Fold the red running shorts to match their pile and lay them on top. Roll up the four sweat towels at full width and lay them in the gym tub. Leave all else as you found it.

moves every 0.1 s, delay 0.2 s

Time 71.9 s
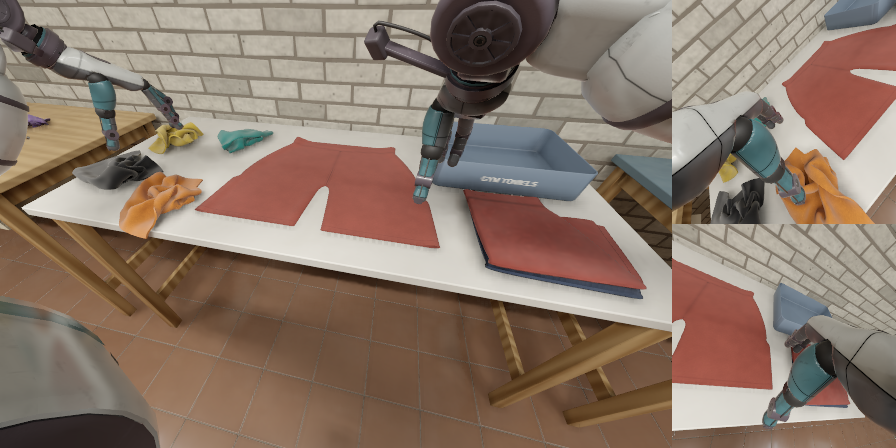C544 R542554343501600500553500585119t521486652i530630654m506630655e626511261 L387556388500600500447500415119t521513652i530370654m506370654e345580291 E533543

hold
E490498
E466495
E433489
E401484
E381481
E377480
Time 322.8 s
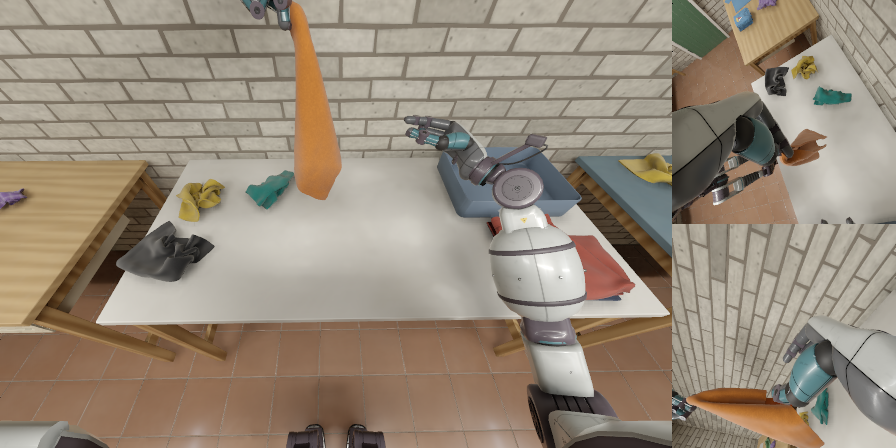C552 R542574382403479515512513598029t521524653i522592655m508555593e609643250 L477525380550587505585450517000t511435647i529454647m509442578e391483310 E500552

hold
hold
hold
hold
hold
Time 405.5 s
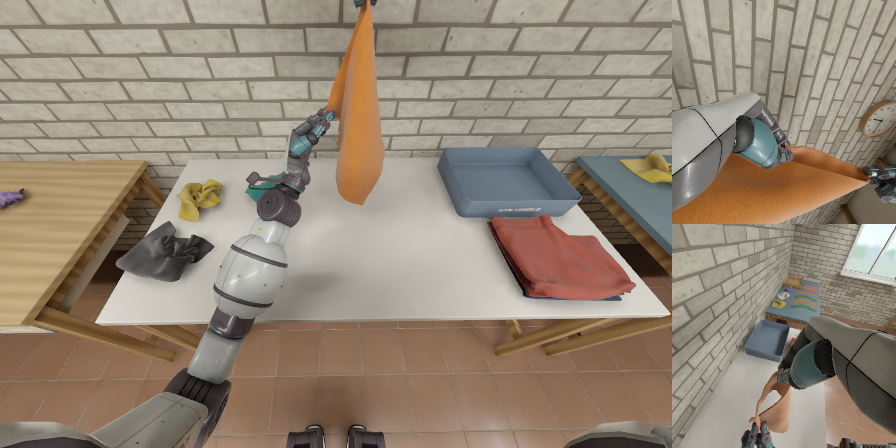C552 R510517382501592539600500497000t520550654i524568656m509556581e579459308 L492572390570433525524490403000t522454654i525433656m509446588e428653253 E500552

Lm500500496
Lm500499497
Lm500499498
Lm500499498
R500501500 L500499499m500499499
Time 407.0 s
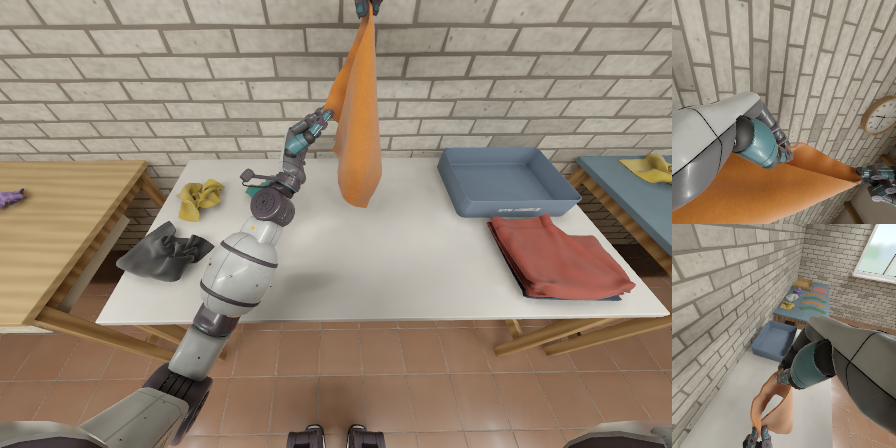C552 R511521382498590543600500506000t520550654i524568656m509556581e584460308 L490571389573436524524490403000t521454654i525433656m509445581e417650255 E500552

R505508498504491501500 L494499498499501504500e469486506
R505510498504490501500 L494500498499501504500e468485506
R506508498504490501500 L492499499500501504500e468483506
R507510498505490501500 L493500498500501505500e467481506
R507510498505489502500 L493499498500501505500
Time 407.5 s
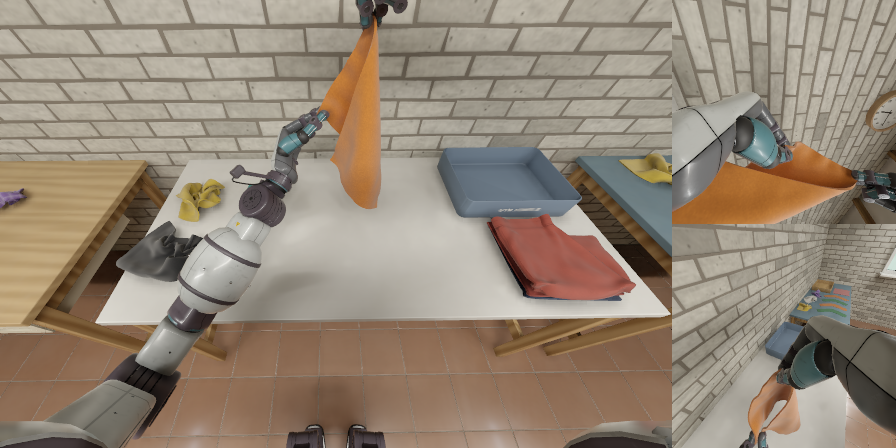C552 R513525382489587548598500522000t520550654i524568656m509556581e594462305 L487571388577441525524490403000t521454654i525433656m509445581e401643257 E500552

R507511499505489502500 L493499498499501505500
R507512499505489502500 L493499498499501505500
R507512499505488503500 L492498498499501505500
R507513499505487503500 L493500498499502505500
R507512499505487503500 L493498498500502506500
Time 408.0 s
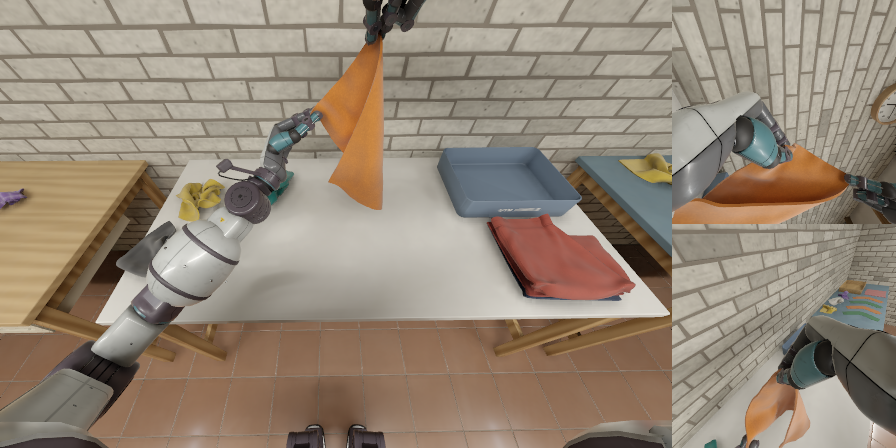C552 R516531382477582553591499541000t520550654i524568656m509556581e607467303 L483571387582449524523491403000t521454654i525433656m509445581e384633260 E500552

R507513499505487504500e530518489 L494499497500501506500
R507513499505487504500 L493497497500501506500
R506513499505487504500 L493498497499501506500
R506514499505487505500 L493498498499501506500
R506515500505487505500 L494498498500501506500
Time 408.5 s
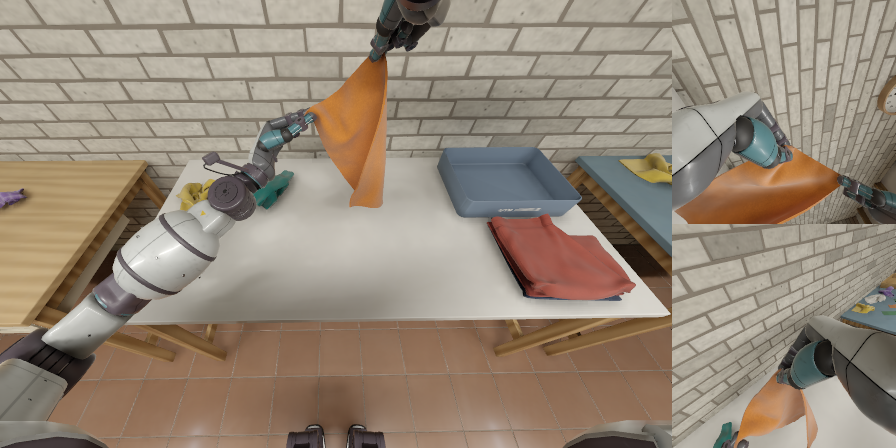C552 R519537381460575552579500561000t520550654i524568656m509556581e624477298 L480571385587457523522492403000t521454654i525433656m509445581e370620262 E500552

R506515500504487505500 L495498498500502505500
R506514501504487506500 L494497498500502505500
R506514501504487506500 L494497497499502506500
R506514501504487505500e525527484 L494497498500501506500
R505514501503487506500 L495497498500501506500
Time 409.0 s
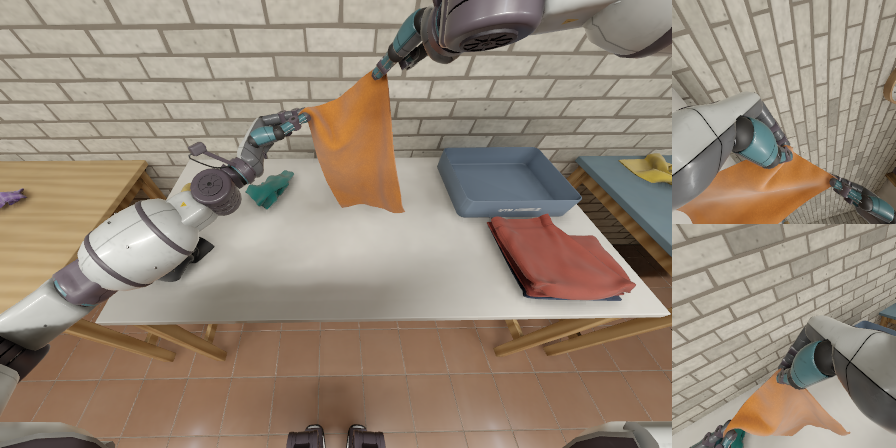C552 R521545381442567546562500579000t520550654i524568656m509556581e640492292 L477570384592467522520493402000t521454654i525433656m509445581e359607263 E500552

R504515501503488506500 L496498497499501505500
R504514501503488506500 L496496498500501505500
R504514502502488506500 L496498498500502505500
R504513502502489506500 L496497498500502505500
R504512502502490505500 L497497498500501505500
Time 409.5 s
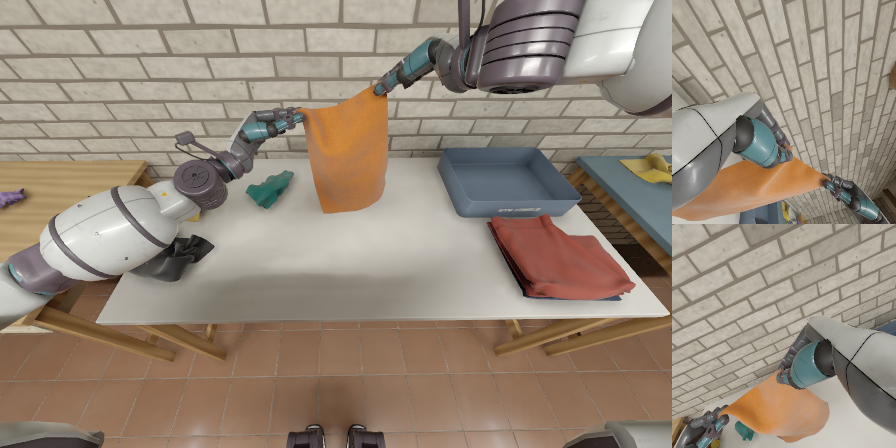C552 R522552381427559534542500591000t520550654i524568656m509556581e651506285 L474569382595476520520494402000t521454654i525433656m509445581e351593265 E500552

R503512502501490505500 L497497498500501505500
R503512502501490505500e509518493 L497498498500501505500
R502512502501491505500e505519497 L497498499500501504500
R502511503501492504500e504513498 L498497499500501504500
R502509502501492504500e503509498 L497497499500501503500
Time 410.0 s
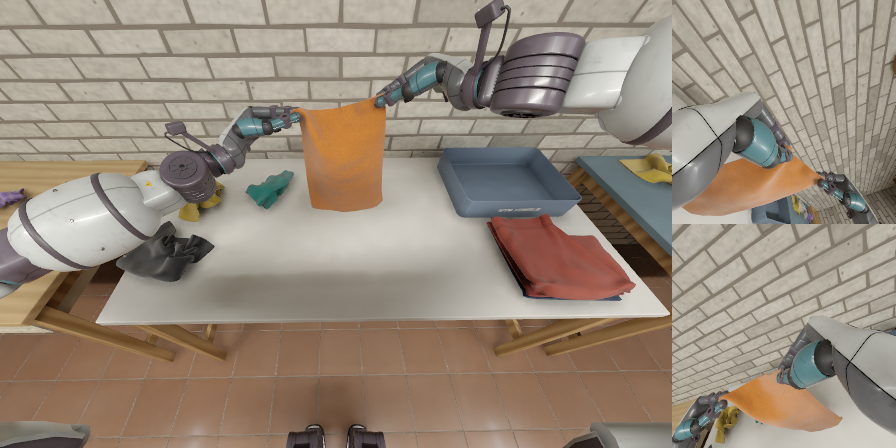C552 R523558381417551520523500597000t520550654i524568656m509556581e656515281 L473568381597485518518495402000t521454654i525433656m509445581e346581266 E500552

R502509501500493504500e503507498 L497499499500501503500
R501507501500494503500e501505500 L498499499500501503500
R501505501500495503500e499501501 L498497499500501503500
R502507501500495503500e500502501 L498500499
R501504501501496502500e500501501 L498499499500500502500
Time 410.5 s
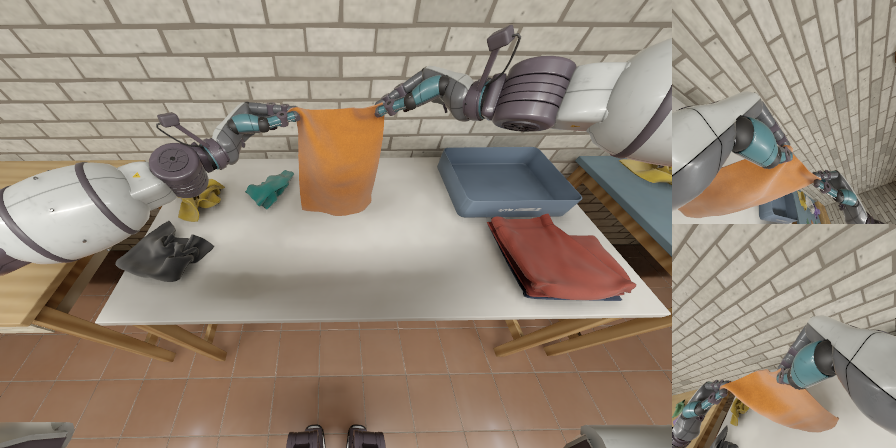C552 R524563381411545509510500600000t520550654i524568656m509556581e658520280 L472566380598490517517497401000t521454654i525434656m509445581e343574266 E500552

R502505501500498501500 L498501499
R502499501500498501500 L498495500
L498500499
hold
hold
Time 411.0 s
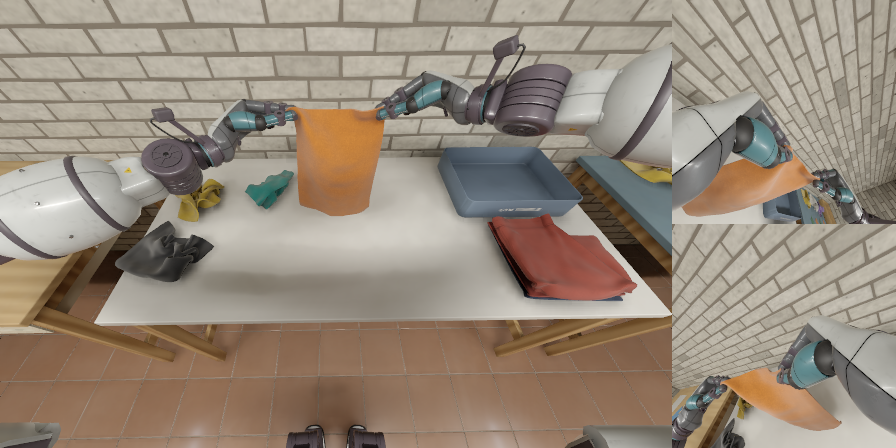C552 R525564381409542503504500600000t520550654i524568656m509556581e657519280 L471566380598493517516497401000t521454654i525434656m509445581e342570265 E500552

hold
hold
hold
R500501500
hold
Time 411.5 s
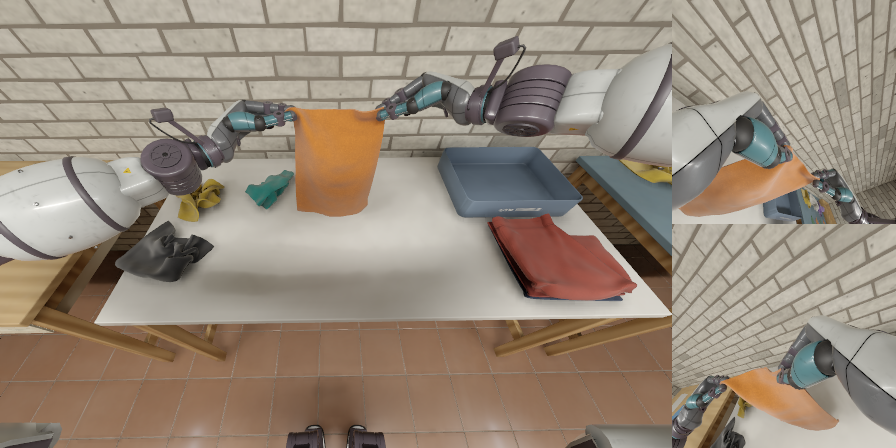C552 R525565381409542503503500600000t520550654i524568656m509556581e657518280 L470566380598493517516497401000t521454654i525434656m509445581e341570265 E500552

hold
hold
hold
hold
hold
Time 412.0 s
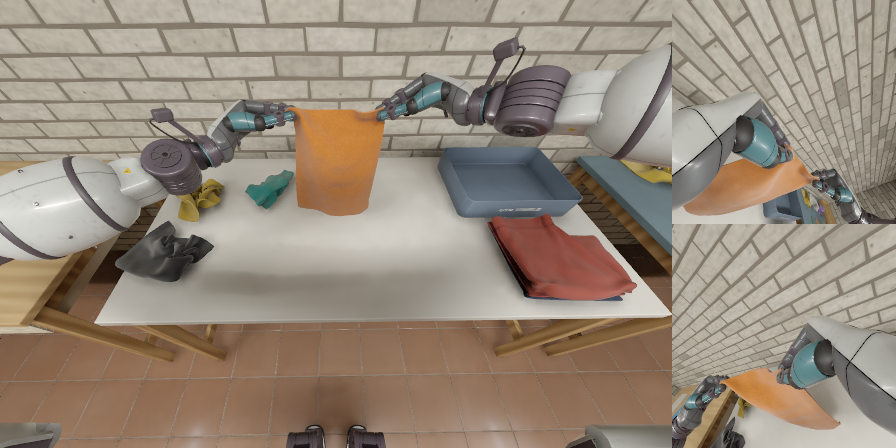C552 R525565381409542503503500600000t520550654i524568656m509556581e657518281 L470566380598493517516497401000t521454654i525434656m509445581e341570265 E500552

hold
hold
hold
hold
hold
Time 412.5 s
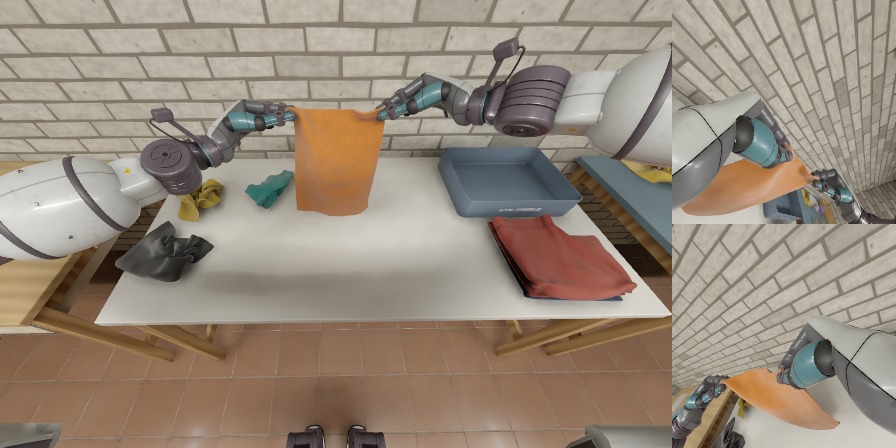C552 R525565381409542503503500600000t520550654i524568656m509556581e657519281 L470566380598493517516497401000t521454654i525434656m509445581e341570265 E500552

hold
hold
L500499500500504503500
L500498500499507505500
L500497500499508506500
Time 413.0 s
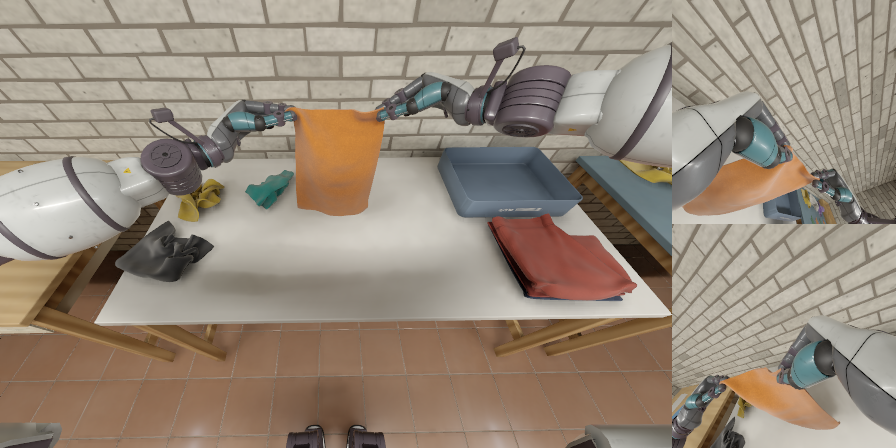C552 R525565381409542503503500600000t520550654i524568656m509556581e657519281 L470566380598493517516497401000t521454654i525434656m509445581e341570265 E500552

L500498501499508506500
L500498502499508506500e501493504
L500499502500508507500
L500499502500507507500
R501501500 L499500502500507506500
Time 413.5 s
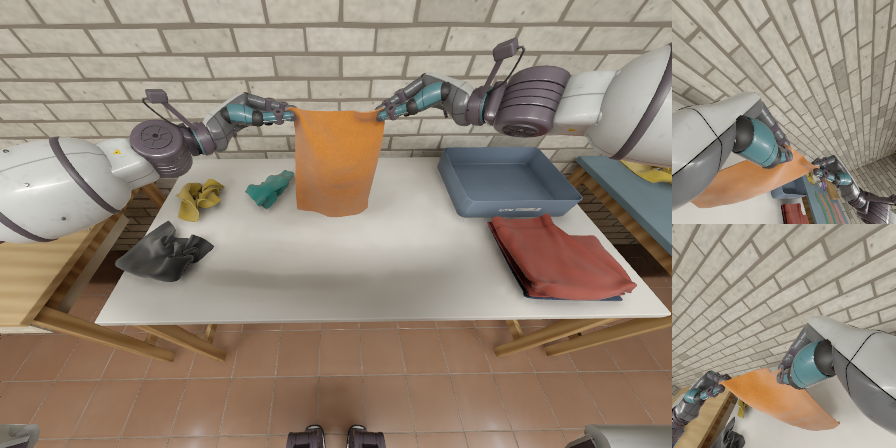C552 R525565381409542503503500600000t520550654i524568656m509556581e657519281 L471565380600503503503496400000t521454654i525434656m509445581e341565268 E500552

L499497502500508506500
L500498502500508506500
L500498501500505504500
hold
hold
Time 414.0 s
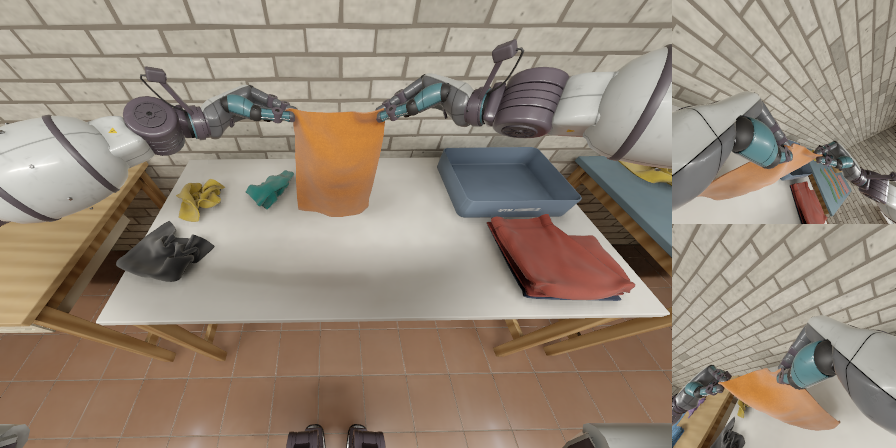C552 R525565382409542503503500600000t520550654i524568656m509556581e657519281 L471565380598514488489495401000t521454654i525434656m509445581e343564272 E500552

hold
hold
L501500500e502509500
Le503517499
Le504521498
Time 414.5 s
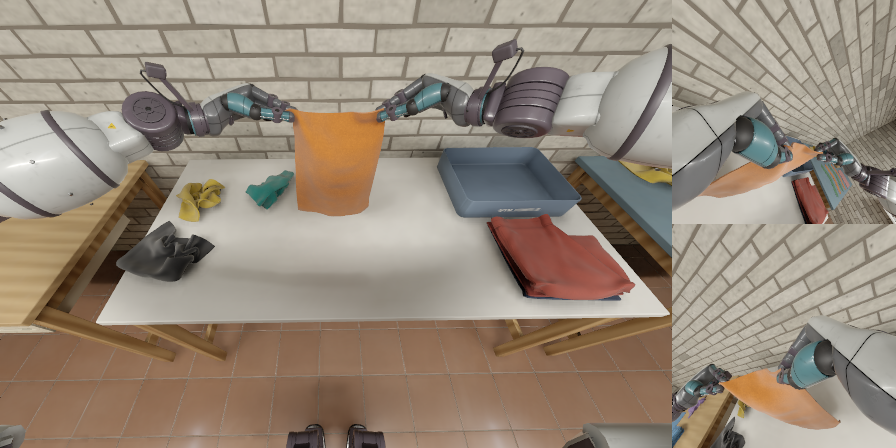C552 R525565382409542503503500600000t520550654i524568656m509556581e657519281 L470565380598516487488495401000t521454654i525434656m509445581e343563272 E500552

Le505521498
Le506522498
Le507524498
L500500501e508525498
L500500501e510526498
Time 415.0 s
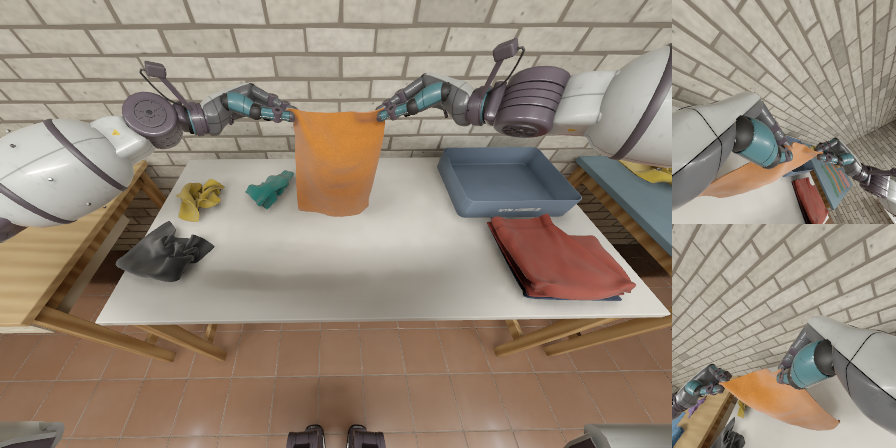C552 R525565381409542503503500600000t520550654i524568656m509556581e657519281 L471565380598516487488495401000t521454654i525434656m509445581e345573271 E500552

Le511527498
Le512529498
Le514530499
Le516531499
Le519532499
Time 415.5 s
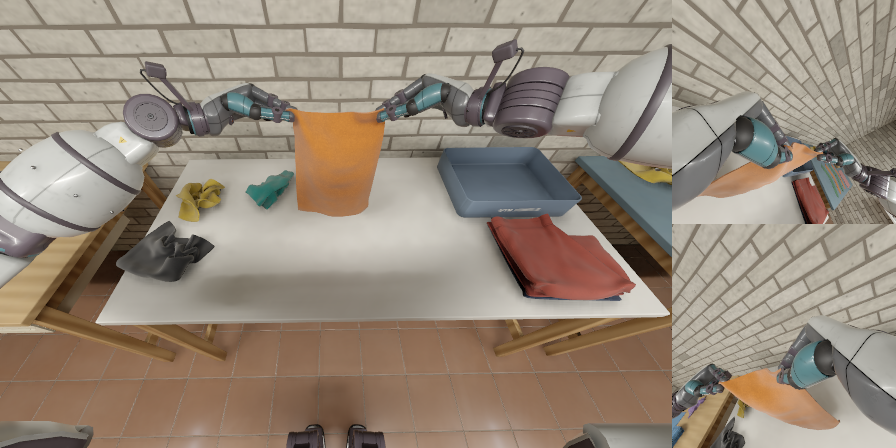C552 R525565382409542503503500600000t520550654i524568656m509556581e657519281 L471565380598516487488495401000t521454654i525434656m509445581e351587270 E500552

L500500500e521533499
Le524534500
Le527535501
Le529534502
Le532533503
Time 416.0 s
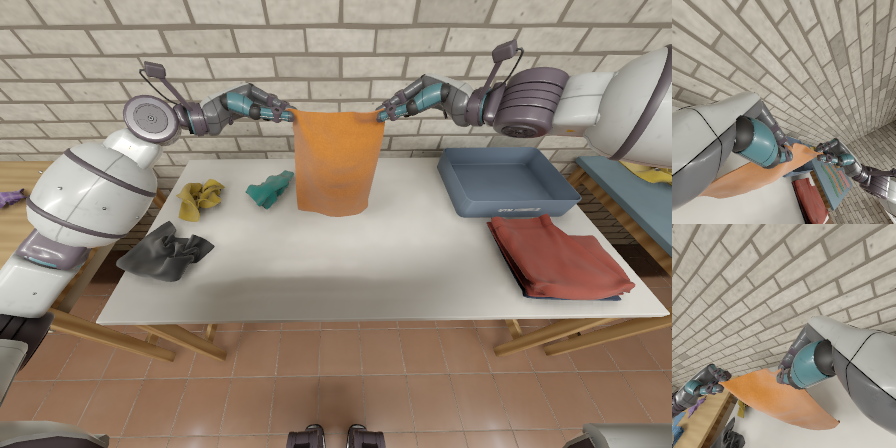C552 R525566382409542503503500600000t520550654i524568656m509556581e657519281 L470565380598516487488495401000t521454654i525434656m509445581e361605271 E500552

Le535532503
L500500500e531526503
Le517514502
L500500500500500500500
hold
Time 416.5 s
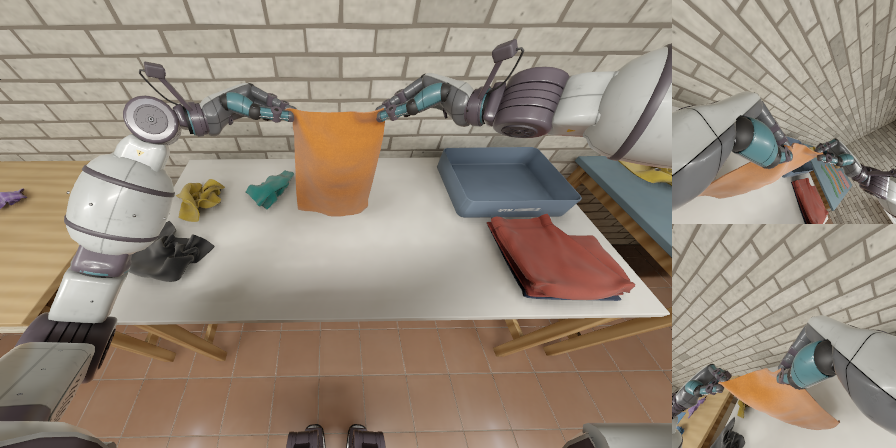C552 R525565382409542503503500600000t520550654i524568656m509556581e657519281 L470565380598516487487495401000t521454654i525434656m509445581e378621272 E500552

L500500500
hold
hold
Re501506500
hold
Re502510499
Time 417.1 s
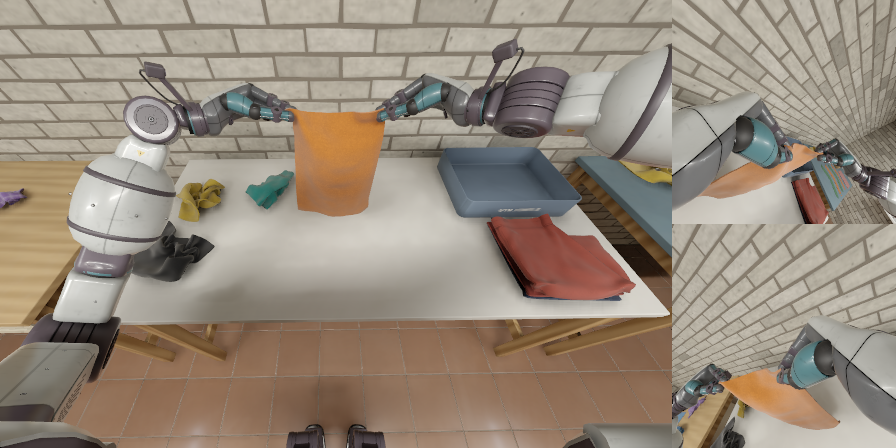C552 R525565382409542503503500600000t520550654i524568656m509556581e657520281 L471565380598516487487495401000t521454654i525434656m509445581e379622273 E500552

Re503513498
Re502514499
Re503517499
Re503517498
Re502518499
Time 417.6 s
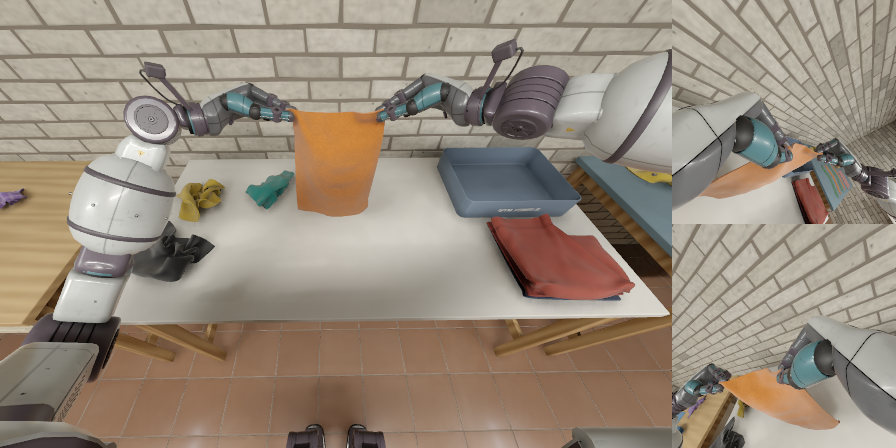C552 R525566382410543503503501600000t520550654i524568656m509556581e658525281 L471566380598516487487494401000t521454654i525434656m509445581e379623272 E500552

Re502517498
Re502518499
Re502519499
Re502519498
Re501518498
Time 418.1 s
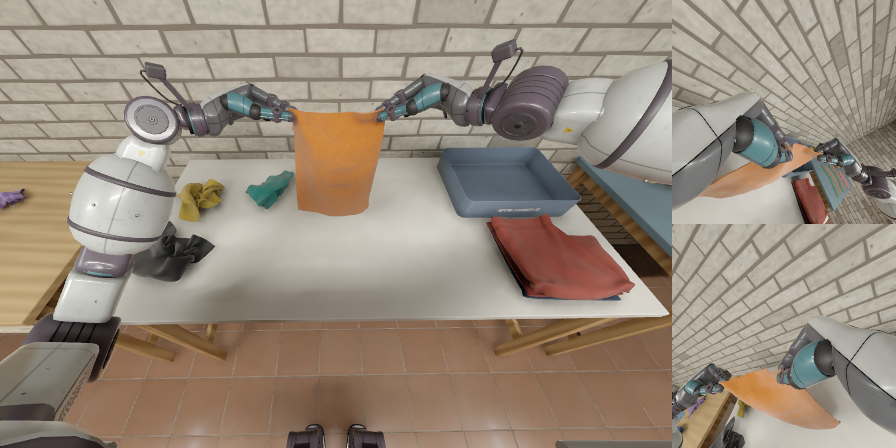C552 R525565382410543503503500600000t520550654i524568656m509556581e660534280 L471565380598516487487495401000t521454654i525434656m509445581e379622272 E500552

Re501519498
Re500519499
Re499519499
Re499519499
Re499519499
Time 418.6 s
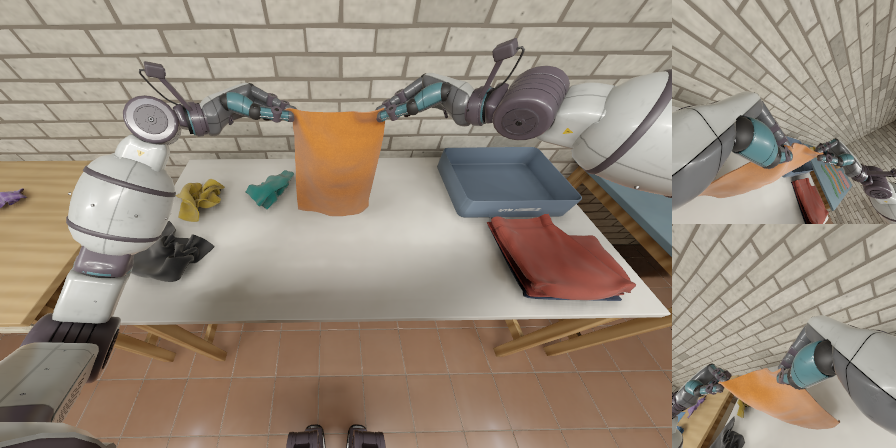C552 R525565381410542503503500600000t520550654i524568656m509556581e660543279 L471565380598516487487495401000t521454654i525434656m509445581e379622272 E500552

Re499520499
Re498521499
R500499500e497521499
Re497521499
Re496522500
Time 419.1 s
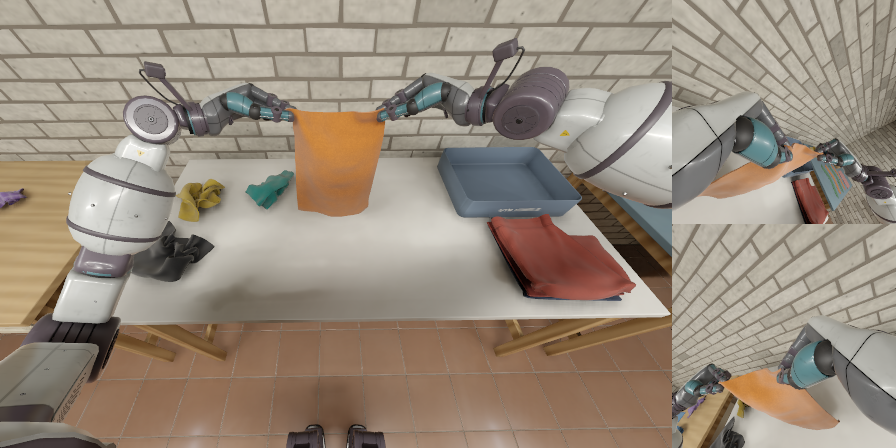C552 R525565381409542503503500600000t520550654i524568656m509556581e660554278 L471565380598516487487495401000t521454654i525434656m509445581e379622272 E500552

Re496523500
Re495523499
R500500500e494524499
Re493524500
Re492526500
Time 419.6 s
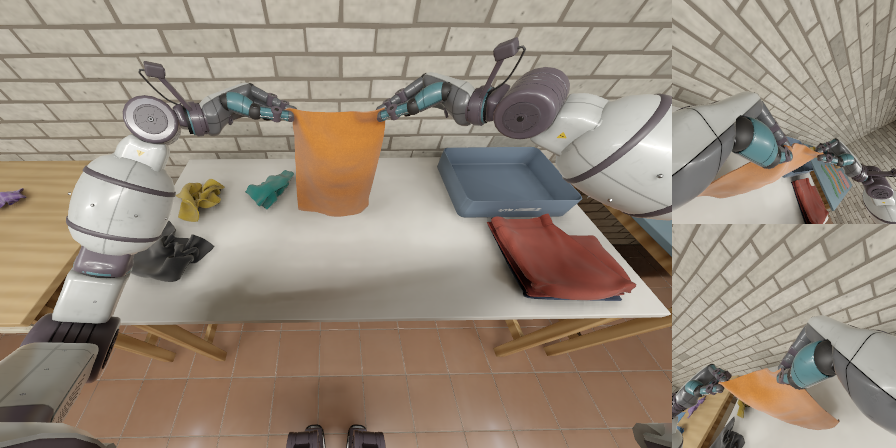C552 R525565381410542503503501600000t520550654i524568656m509556581e658566278 L471565380598516487487495401000t521454654i525434656m509445581e379622272 E500552

Re490528500
Re489528500
R500501500e487530501
Re486531501
Re484532502
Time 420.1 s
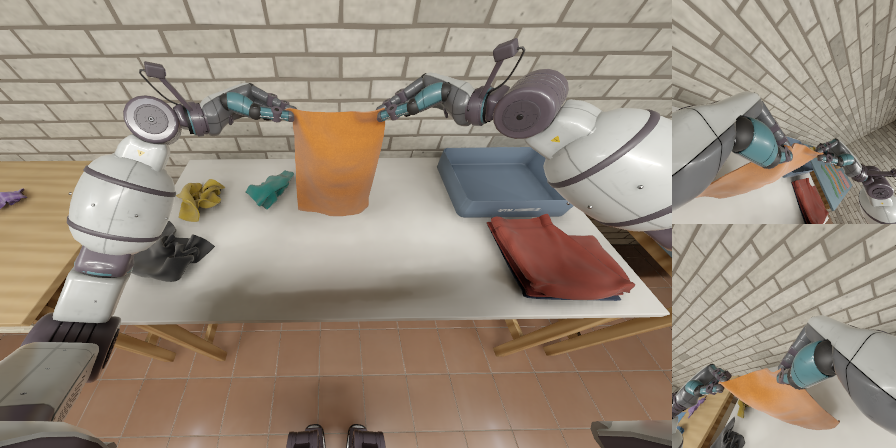C552 R525565382409542502503500600000t520550654i524568656m509556581e653580278 L470565380598516487487495401000t521454654i525434656m509445581e379622272 E500552

Re484529502
hold
R500499500
hold
hold
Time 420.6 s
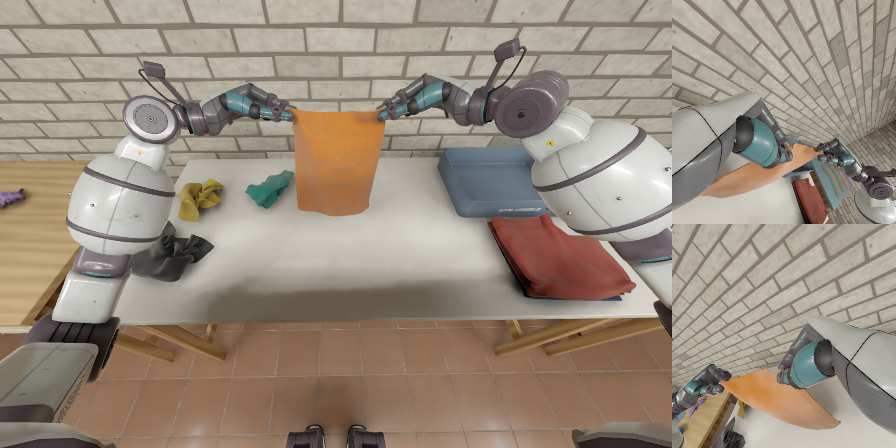C552 R525565381409542502503500600000t520550654i524568656m509556581e646594278 L471565380598516487487495401000t521454654i525434656m509445581e379622272 E500552

hold
hold
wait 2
R500500501495502502500 L500499499496499501500
R500500501489503504500 L501498498491498501500
R500500501486503506500 L500499498487498501500
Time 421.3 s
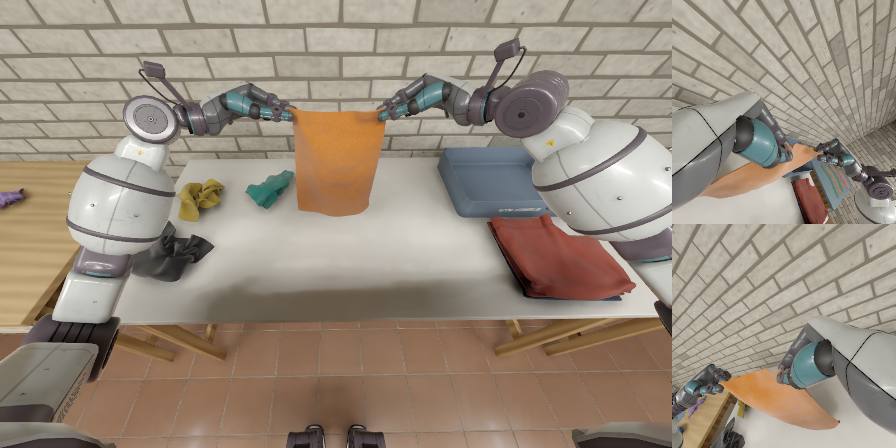C552 R525565381409542502503500600000t520550654i524568656m509556581e646594278 L471565380598516487487495401000t521454654i525434656m509445581e379622272 E500552

R500502501483504507500 L499501499484497502500
R501502502481504508500 L499500501482497502500
R501501501480504509500 L499501501480496501500
R502502500479504510500 L498502502478496500500
R502503500478504511500 L499502501477496500500
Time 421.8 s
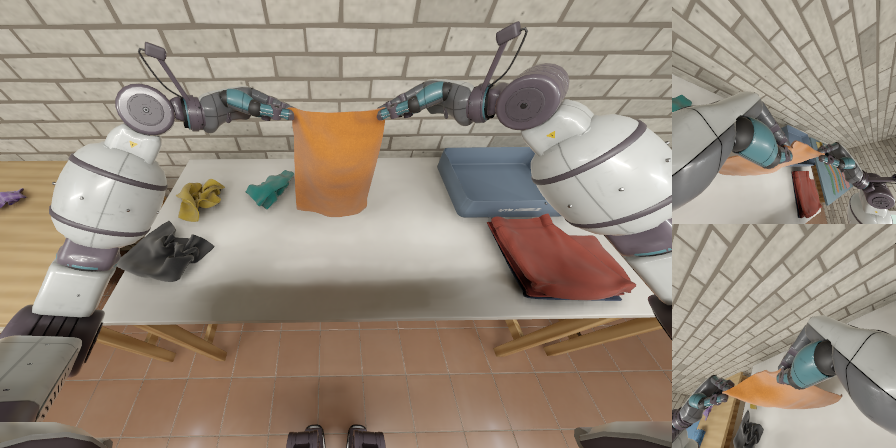C552 R525565382405532498508528596000t520550654i524568656m509556581e644594281 L471565379598514487492470405000t521454654i525434656m509445581e374616275 E500552

R502503501477503511500 L499501501476496500500
R501503500477502510500 L498502501475496499500
R501503501477501510500 L498502501475496498500
R500502500476500510500 L499502501476498498500e502491512
R501502501476499508500 L499502501476499497500
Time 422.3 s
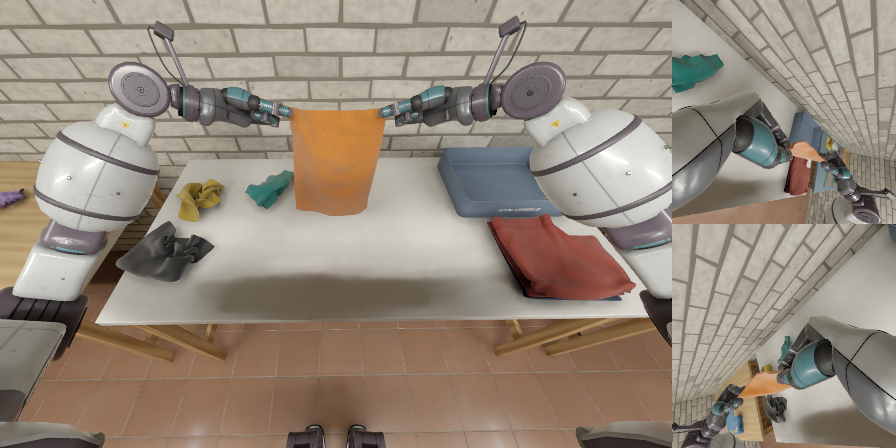C552 R525566382401511495504566575000t520550654i524568656m509556581e643594282 L470566380599506491497432427000t521454654i525434656m509445581e369608279 E500552

R501502501477498507500 L500501501476500497500
R500502501477498505500 L500502501477502497500
R500501500477497504500 L500501501478504497500
R500500500478496503500 L500501501478504497500
R500502500478496503500 L500501500478504498500
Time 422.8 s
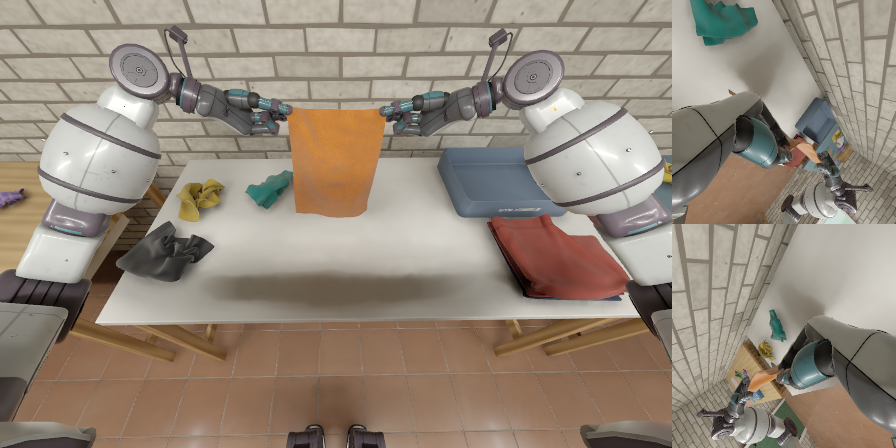C552 R526566382400494493492592538000t520550654i524568656m509556581e639594287 L469566381600495493492407464000t520454654i525434656m509445581e371604285 E500552

R500501501478497503500 L500501500478504498500
R500501501478496503500 L501500500478504497500
R499501500478496503500 L501502500478504497500
R500502500478496503500 L500502500478503497500
R500501500478496503500 L500501500478503497500
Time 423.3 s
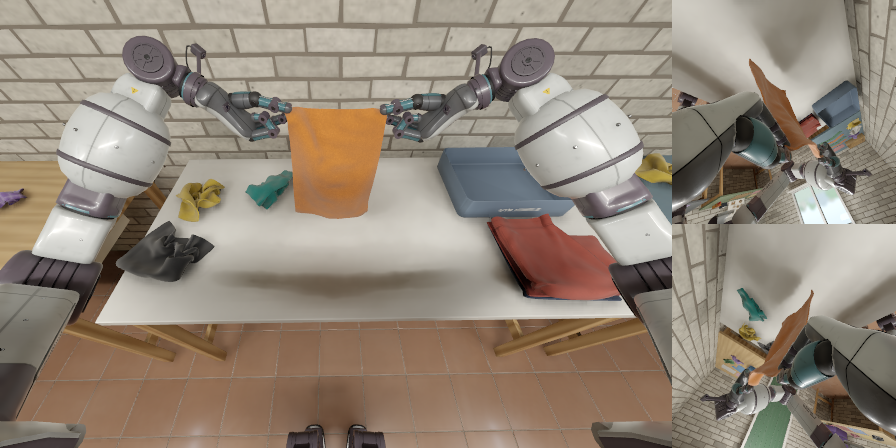C552 R526566382401485491485599497000t520550654i524568656m509556581e635592294 L470566381598484490485401506000t520454654i525434655m509445581e374601292 E500552

R499501500478496503500 L501501499478504497500
R499501500478497503500 L500501499478504497500
R500501500478497503500 L500501500478504497500
R500501499478496503500 L500501500478504497500
R500501499478496503500 L501501499478503497500
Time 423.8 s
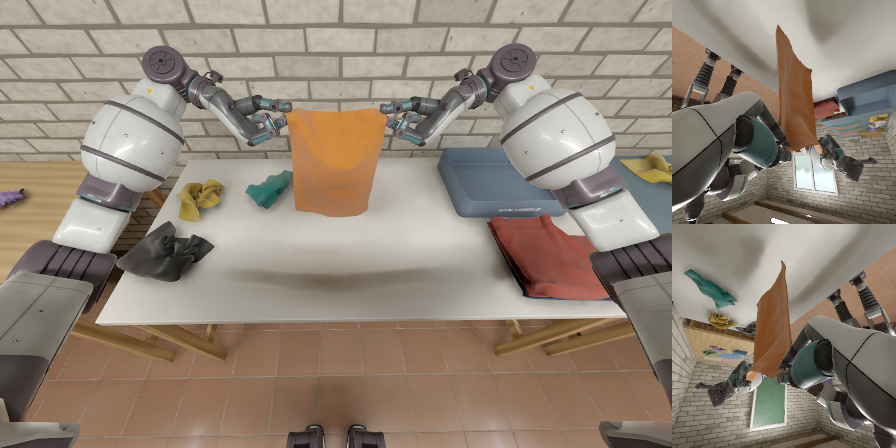C552 R526567382403476494482586452000t520550654i525568656m509556581e629592301 L469567380596473494480416550000t520454654i525434655m509445581e379600297 E500552

R499501499478497503500 L501501499478503497500
R499501499478497504500 L500501499478504496500
R500501499478496504500 L500501499478504496500
R500501499478496504500 L501502499478503496500
R500500499478497504500 L501501499478503496500
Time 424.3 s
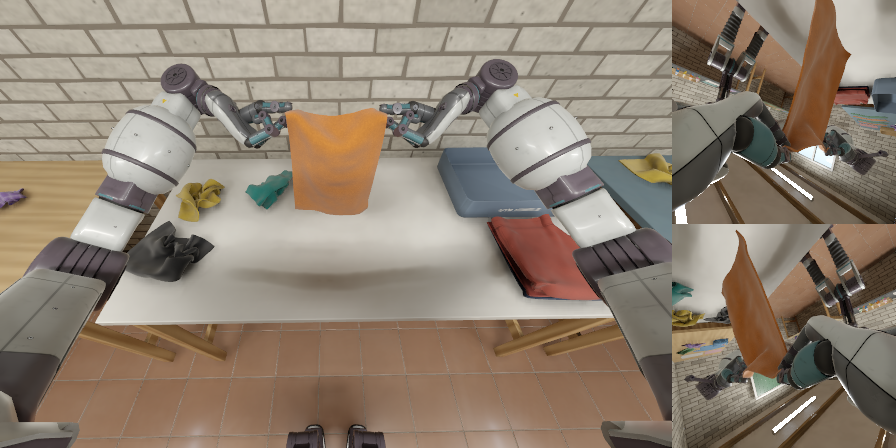C552 R526567382404471499482561423000t520550654i525568656m509556581e625594303 L469567381594466500479441578000t519454654i525434655m509445581e382602299 E500552

R499501499478497503500 L500500498478503496500
R500500499478496504500 L500500498478504497500
R500500499478496504500 L500501498478504497500
R499501499477497504500 L500501499478503496500
R499501499477497504500 L500500499478503496500
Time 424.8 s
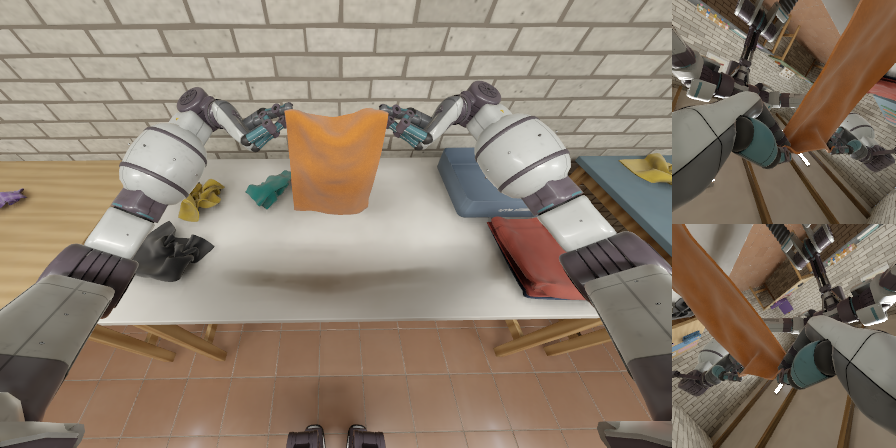C552 R526567382406467507485523404000t520550654i525568656m509556581e622598303 L470567380592462510481480596000t519454654i525434655m509445581e385606297 E500552

R500500498478497504500 L500500498478503496500
R500500498478497504500 L500499498478503496500
R500500499478497504500 L500500498478503496500
R500500499478497504500 L500500498478503496500
R500500499478497504500 L500499499478503496500
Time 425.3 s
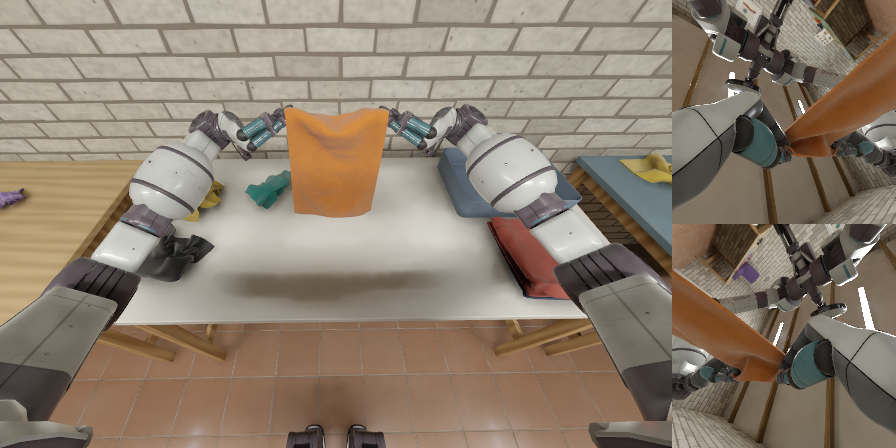C552 R525567381407467515491480403000t520550654i525568656m509556581e622602299 L470567380590462521487523597000t519454654i525434655m509445581e384611292 E500552

R500500498479497503500 L500499499480503497500
R500500499487499502500 L500500499488502498500
hold
R500500500500500501500 L500500500499499499500
hold
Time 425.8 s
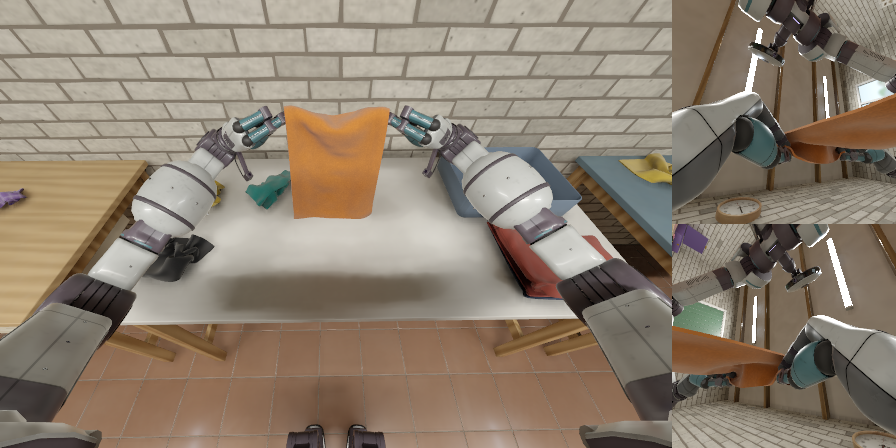C552 R525567381407470523497446416000t520550654i525568656m509556581e624606294 L470567380589466529494555583000t519454654i525434655m509445581e382615286 E500552

hold
R500500500
hold
hold
hold
